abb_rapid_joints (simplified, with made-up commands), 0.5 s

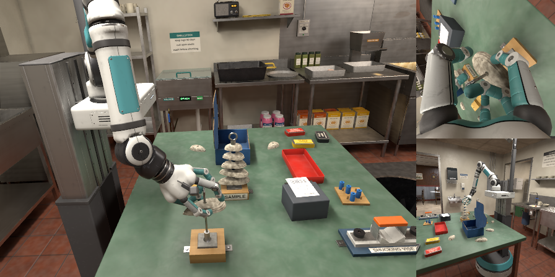R joints 64 41 123 74 42 61, 388 -312 168, 60 24 -77, -79 32 -52, 51, tips 0 -49 147, 29 -11 148, -13 -17 93, -19 23 148, -47 -15 147. Torso joints 888. Base. Camera 441 -932 633, -5 91 -41, 100 3 -5
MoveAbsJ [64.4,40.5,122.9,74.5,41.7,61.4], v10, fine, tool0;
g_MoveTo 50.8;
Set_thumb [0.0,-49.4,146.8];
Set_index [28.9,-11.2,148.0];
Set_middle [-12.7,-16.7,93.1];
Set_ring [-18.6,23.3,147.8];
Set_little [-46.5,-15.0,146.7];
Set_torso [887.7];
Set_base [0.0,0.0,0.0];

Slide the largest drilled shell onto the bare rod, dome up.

MoveAbsJ [64.6,49.0,119.4,80.0,40.6,54.0], v150, fine, tool0;
g_MoveTo 36.0;
Set_thumb [0.0,-49.9,147.0];
Set_index [18.7,-4.9,143.9];
Set_middle [-12.6,-16.6,93.1];
Set_ring [-10.7,15.6,143.5];
Set_little [-47.0,-15.5,147.1];
